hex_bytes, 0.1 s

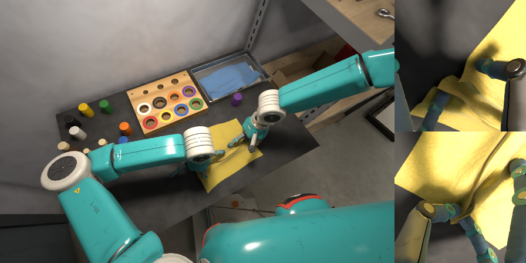R 210 632 256, -2 100 -2, -42 1 91, 0, tips 0 -8 120, 76 0 122, 0 6 119, -78 0 120. L 26 631 156, 3 100 2, -42 -1 91, 46, tips 0 32 122, 96 0 108, 0 -28 121, -96 0 108. Base. Camera 642, 3 91 40, 100 -4 0

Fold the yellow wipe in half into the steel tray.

800800800800800800FFF8008008008008008008008008008008008008008147FF800800800CDA8007C27EE7DF80081B8008587E282180081A800800800
